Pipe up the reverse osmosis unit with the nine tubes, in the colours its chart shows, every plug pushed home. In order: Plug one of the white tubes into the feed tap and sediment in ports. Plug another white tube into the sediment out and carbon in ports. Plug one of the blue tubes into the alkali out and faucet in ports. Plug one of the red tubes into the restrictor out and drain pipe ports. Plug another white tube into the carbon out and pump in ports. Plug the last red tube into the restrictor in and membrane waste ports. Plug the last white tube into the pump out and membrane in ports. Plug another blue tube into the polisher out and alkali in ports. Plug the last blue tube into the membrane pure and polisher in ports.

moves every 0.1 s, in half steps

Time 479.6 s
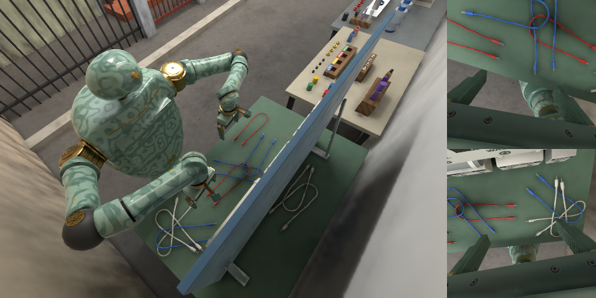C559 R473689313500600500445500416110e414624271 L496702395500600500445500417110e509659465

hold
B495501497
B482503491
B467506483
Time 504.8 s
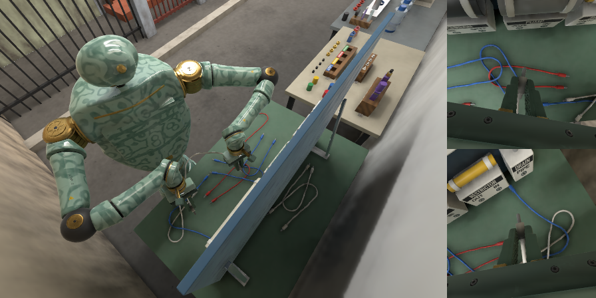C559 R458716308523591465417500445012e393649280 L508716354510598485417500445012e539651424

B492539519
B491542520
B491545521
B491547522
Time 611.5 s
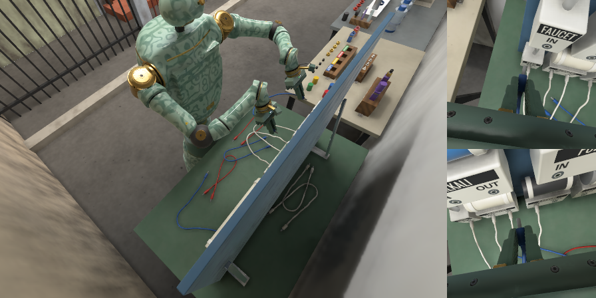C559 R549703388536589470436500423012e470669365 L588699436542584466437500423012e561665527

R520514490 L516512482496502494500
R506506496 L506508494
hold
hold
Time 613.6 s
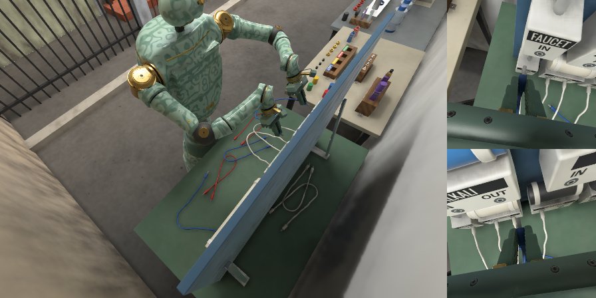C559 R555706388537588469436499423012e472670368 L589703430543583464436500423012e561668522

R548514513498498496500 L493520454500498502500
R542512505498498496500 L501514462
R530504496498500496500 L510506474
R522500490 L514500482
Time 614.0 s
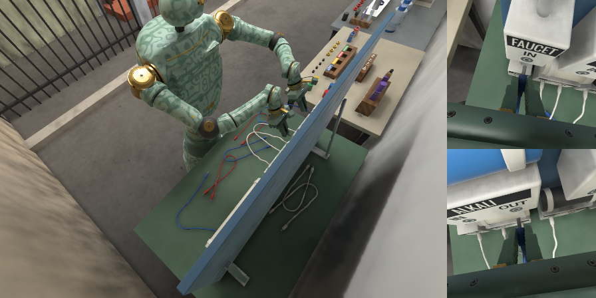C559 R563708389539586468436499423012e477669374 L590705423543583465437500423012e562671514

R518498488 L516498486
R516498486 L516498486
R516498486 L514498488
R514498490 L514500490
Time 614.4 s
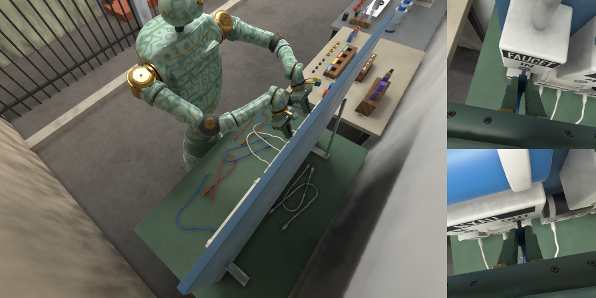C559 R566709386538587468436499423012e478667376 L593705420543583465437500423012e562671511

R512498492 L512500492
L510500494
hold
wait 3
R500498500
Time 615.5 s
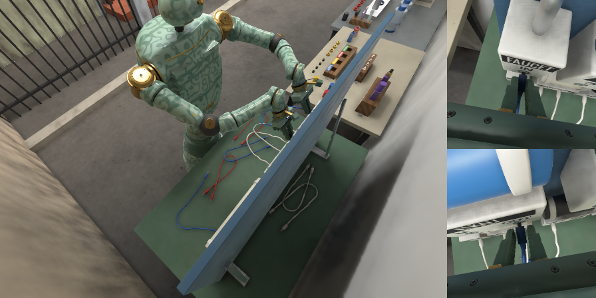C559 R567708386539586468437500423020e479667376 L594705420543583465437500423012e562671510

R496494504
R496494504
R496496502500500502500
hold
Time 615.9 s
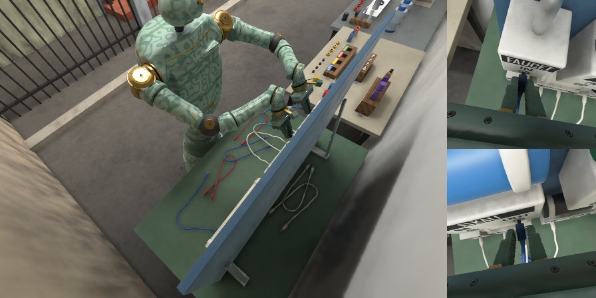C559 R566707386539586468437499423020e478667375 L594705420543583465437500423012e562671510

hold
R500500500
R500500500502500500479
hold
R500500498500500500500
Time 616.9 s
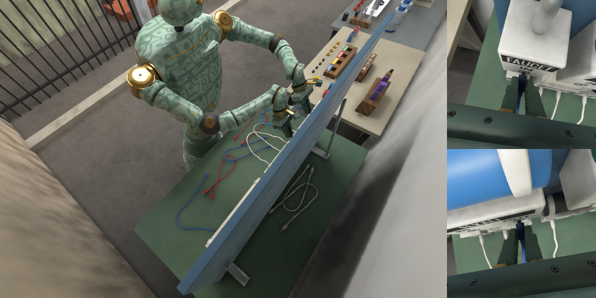C559 R566707386535589471437500423012e479665377 L594705420543583465437500423012e562671510

R520500486 L506500496498500498500
R522500484496500492500 L508500492496500494500
R522502484492500486500 L512502490494500492500
R520504482490500484500 L518502486492502492500
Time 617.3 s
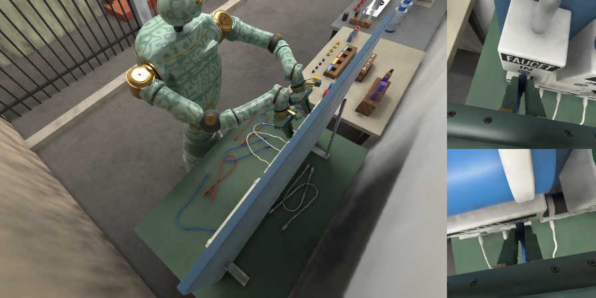C559 R567707385535588469436499423012e480665378 L594705420545581464437500422012e562672510

R514504488490498486500 L522502484
R514504488492498490500 L522502484500500500500
R514504488498500496500 L522502484502500504500
R516502490504500502500 L522502486504500504500
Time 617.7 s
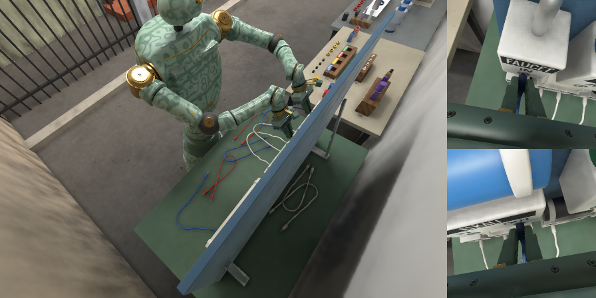C559 R567707385540585466436499423012e479667376 L595705419543583464436500423013e562672509

R516502490504500504500 L516504488502500504500
hold
hold
hold
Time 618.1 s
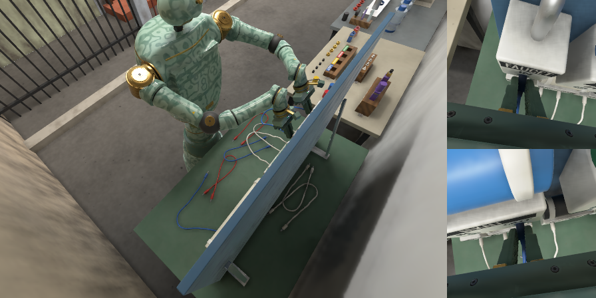C559 R567707385537587468436499423012e480666377 L595705419542584466436500423012e562671508

R506502496 L506502496498500498500
R498500502500500496517 L500500502498500496517
R496500502 L498500502
L494500502498500498500
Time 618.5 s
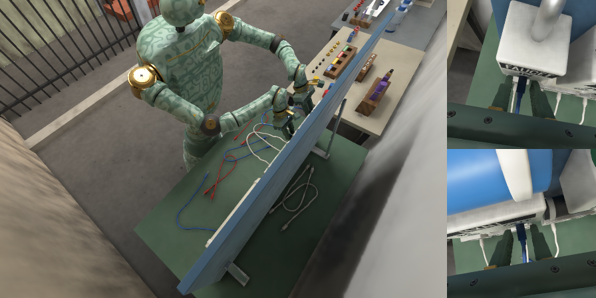C559 R567707385538587468436500423029e479667376 L596705418543583465436500423029e562671509

R496496504
L498496504
R498492504 L498494504
R492484506 L492484506
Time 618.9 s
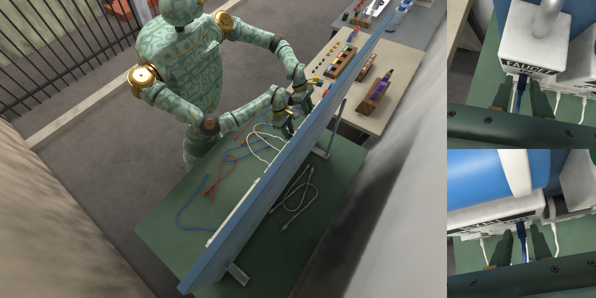C559 R566706386539587468436500423029e479667376 L595705419543583464436500423029e562671510

R476468510500500502500 L476468514502500502500
R460456517502500504500e492488478 L460456521502500504500
R438452515504500506500 L436454527506500508500
R416460509508500510500 L414462531512500514500
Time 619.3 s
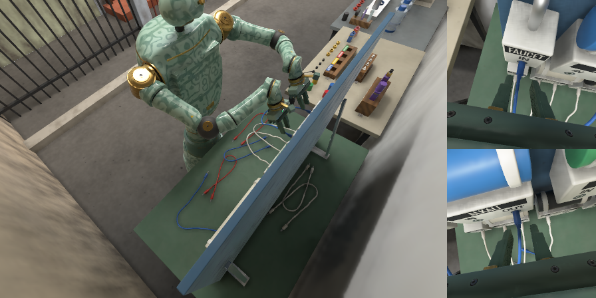C559 R558698389537588470436500423029e476665371 L587697424541585466436500423029e563667513

R394476502512500516500 L396476532516500520500
R380490496514500520500 L382490530520500526500
R372496494514500522500 L374498530522500528500
R370498492514500524500 L372500528522500530500
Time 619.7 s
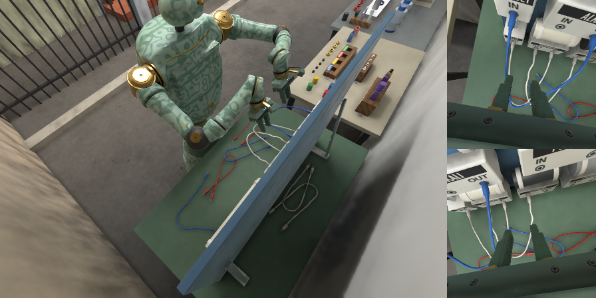C559 R535695389528594478437501422029e466664357 L563694431526594478436500423029e566660511

R370500492516500524500 L372500530522500530500
R368500492516502524500 L376500530522500530500
R368500492516502524500e425472443 L388500528522500526500
R372498494516500524500e421480451 L404500526518500522500
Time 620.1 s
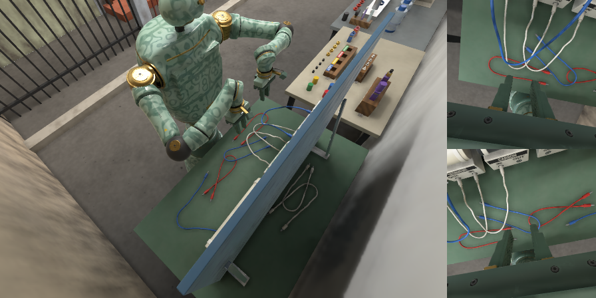C559 R507694387514598489437500423029e450658343 L538694437508599493437500423029e568653504

R384498496514500522500e425482459 L432500517512500516500
R400498496512500518500e432484469 L458498511508500512500
R426500497510500514500e448490479 L480500506
R454500499506500510500e468494489
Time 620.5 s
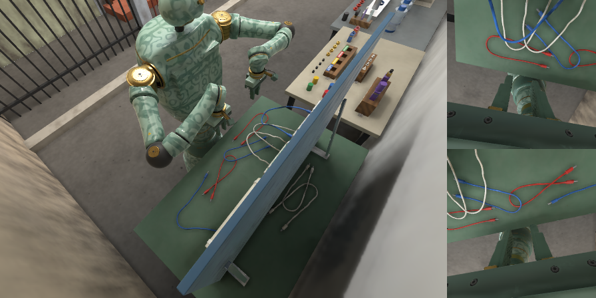C559 R487694386503600498437500422029e436655337 L528694440500600500437500422029e568651500

R478500498
R492498500
hold
hold
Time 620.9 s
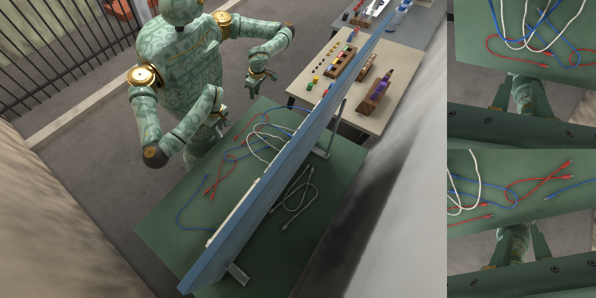C559 R484694386500600499437500422029e434655336 L528694440500600500437500423029e568651500

hold
hold
R500500500
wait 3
B500498496
B502491484
B503481467
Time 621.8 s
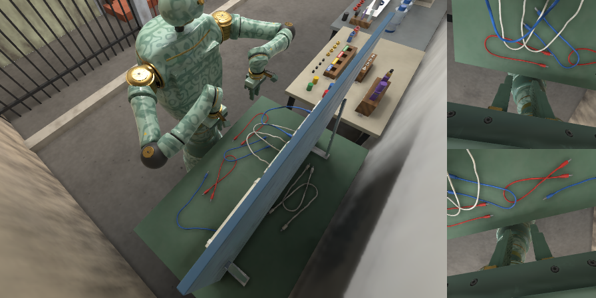C559 R482694385500600499435499424029e431655335 L527694438500600499435499424029e568651496

R496500494502502500500 B504472452
B505466441
B505462434
B505461433
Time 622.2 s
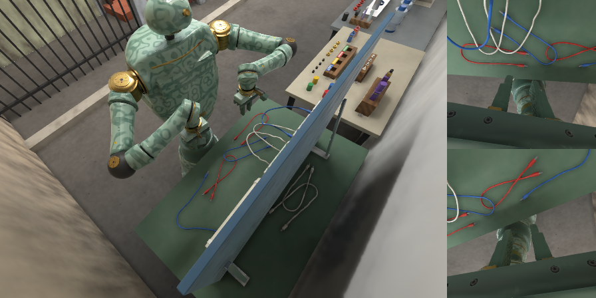C559 R460694367500600500423500436029e402655327 L514694412500600500424500436029e564651463

B504464438
L498498502 B504470447
B503477461
R504498504 B502487478
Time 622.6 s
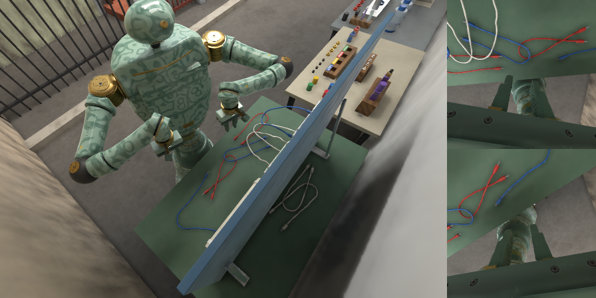C559 R437694354500600500414500449029e374655325 L497694390500600500414500448029e555651433

hold
hold
hold
hold
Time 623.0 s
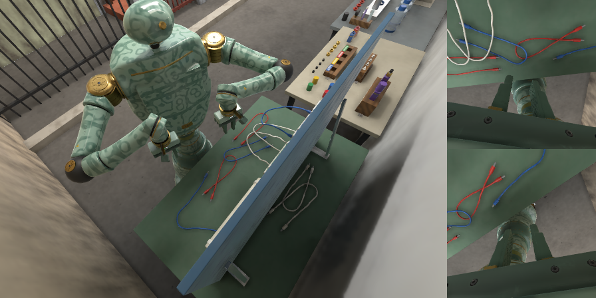C559 R436694354500600500413500450029e371655325 L496694389500600500414500449029e554651431

hold
R506510498498504498500 L502502498498506498500
R518522496494510496500 L506508498496512498500
R530540490490520494500 L506516494492522496500
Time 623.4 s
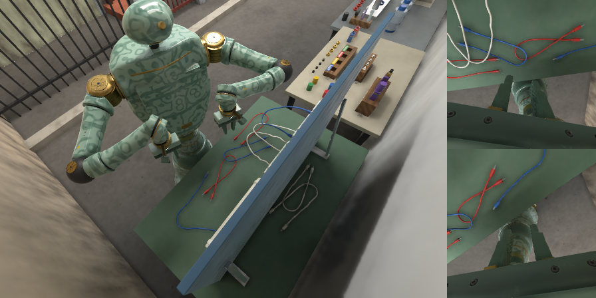C559 R437696353501600498412500453029e372657325 L496695389501600498412500453029e554652431

R542558481486528492500 L508522488488530494500
R554576477480536492500e540558515 L510528484484540494500
R562588473476540492500e550568523 L514534484482546494500
R566592473474542492500e556568529 L516536484480548494500
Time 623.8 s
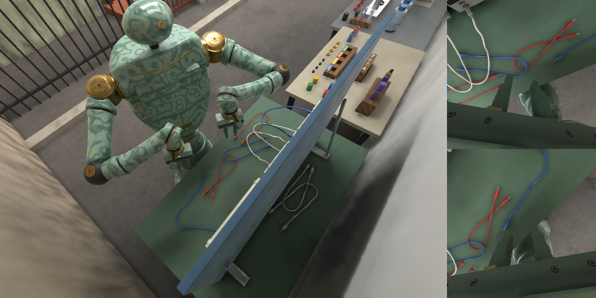C559 R448712348503599484403499476029e381668328 L498701385502599487402499480029e553661436

R566592473474544494500e563562533 L516536484480548496500
R566592473472544496500 L514536482480548498500
R566594473472544496500 L514536482480550500500e485564564
R564590473474542498500 L514536484478550502500
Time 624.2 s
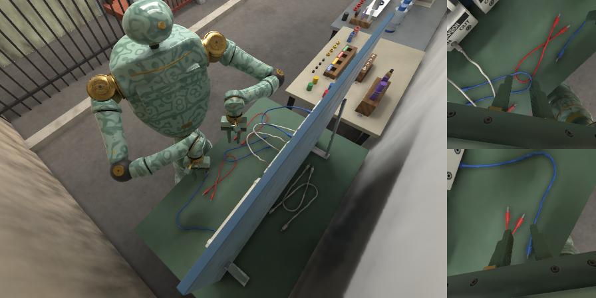C559 R462732343496594465400499508029e396679336 L501708381495596473401500516029e551675447

R558582477476538500500 L514538484478548504500
R546564481480530502500 L514536484480548506500
R534546487486522502500 L512534484482548508500
R520526492490512500500 L510530484484544510500
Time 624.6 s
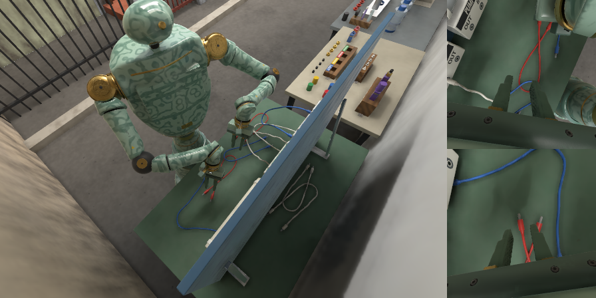C559 R472746338484588454405499531029e411685346 L504716377479591465413500550029e549682459

R510512498496506498500 L508526486486536508500
L506518492490526506500
L504510496492516504500
L502504498496508502500
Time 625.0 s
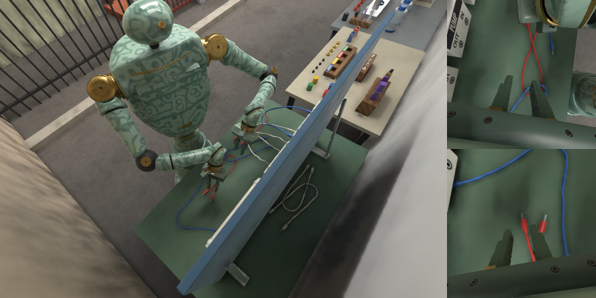C559 R473748338483587453406500534029e413686348 L505720375467587463426500567029e548684463

hold
hold
hold
L500500500
R498506498
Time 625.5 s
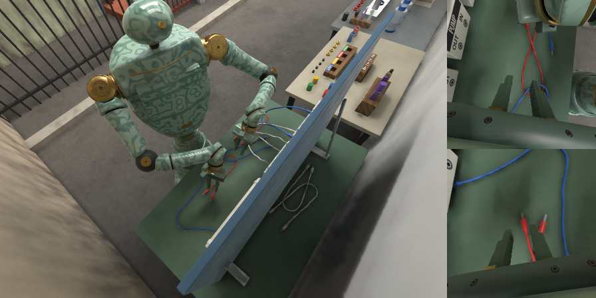C559 R473748338483587453406500534029e413686348 L505721375466587463426500568029e548684463

R496520494498498500500
R494540490498496500500
R494560488500496500500
R494564488500496500500
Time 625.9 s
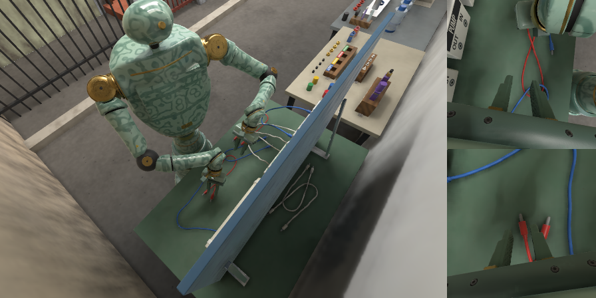C559 R472758336484587453405500532029e412688350 L505721375466587463426500568029e547684463

R496554490
R498536494
R500520500
R500508500
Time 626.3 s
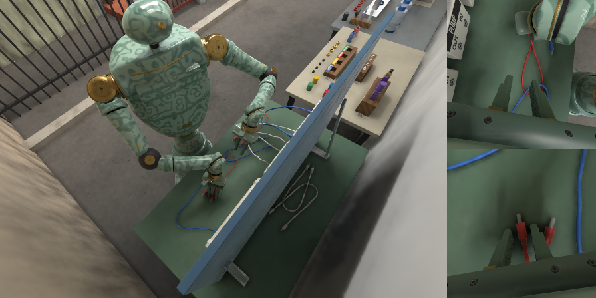C559 R471764335484586452405500531030e413690352 L505720375467587463426500568029e547684463

hold
hold
R500502500
R498500500500500498470
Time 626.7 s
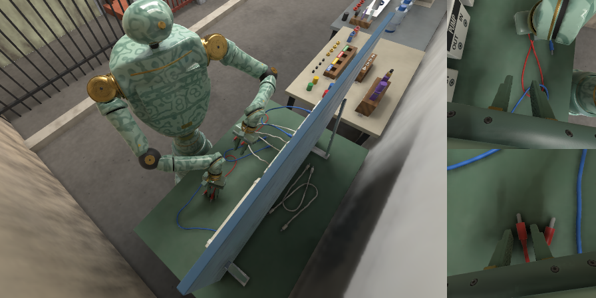C559 R471764335484586452405500531030e413690352 L505721375466587463426500568029e547684463

hold
R500500500
hold
R500498500
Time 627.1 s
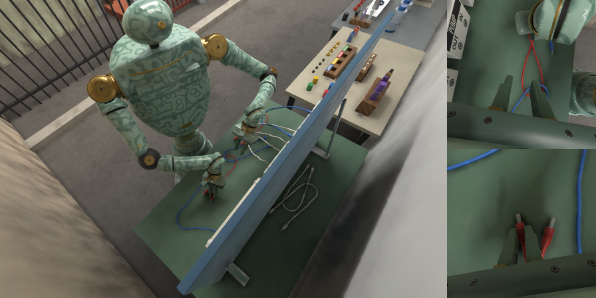C559 R471764335485586452405500531012e413690352 L505721375466587463426500568029e547684463

R498490502
R494478502500498500500
R484464504500496500500e478488472 L496500498
R468456507500494500500 L492504496
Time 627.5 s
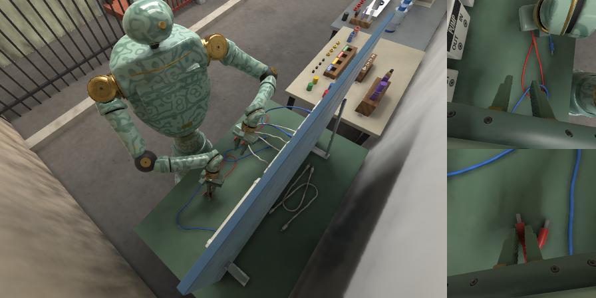C559 R469759336487586451404501528012e410689349 L505721375466587463426500568029e547684463

R444456511500490502500 L480512484
R424460513500486502500 L464522473
R402472518500480502500 L445536457e461546449
R388484522500478502500e384502476 L429546443e447554437
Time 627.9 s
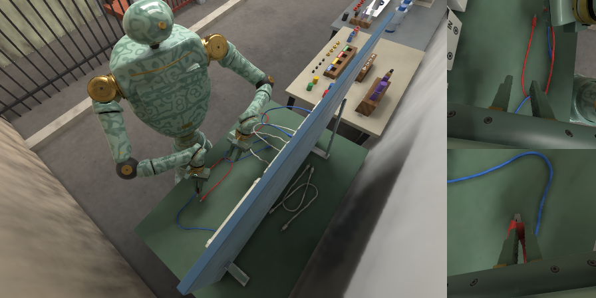C559 R452752339493587450401501516012e393688341 L496727368466587463427500568029e543690456

R384490522500476502500e372518500 L419554435e437552431
R392490522500478502500e370524520 L417556433500500500500e431548429
R412492517500482502500e394516522 L415558435
R436494513498488502500e426500513 L417556435
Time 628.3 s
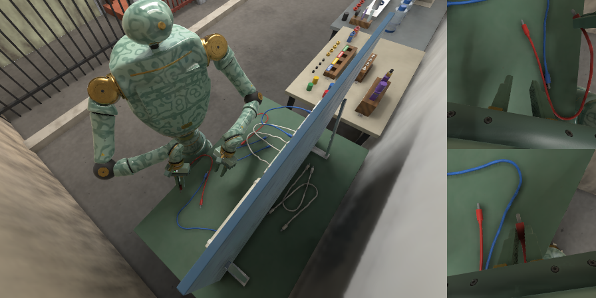C559 R431749343500587450400500501012e367691343 L478739353466587464427499568029e528700441

R464496507498494500500e460494505 L427552441
R484498502 L439544451
R496500502500498502500 L457532467
L474518478
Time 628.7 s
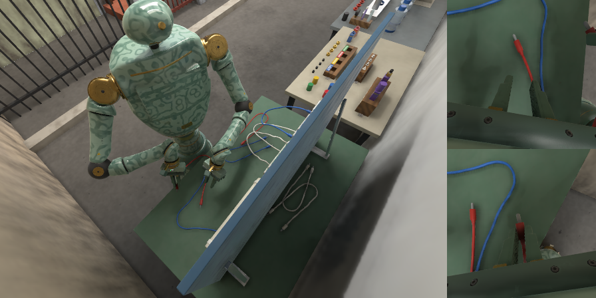C559 R428749344501586450400500499012e362690343 L467747344466587464427500568029e516704431

R500500500500500500500 L488508490
L496502498
hold
hold
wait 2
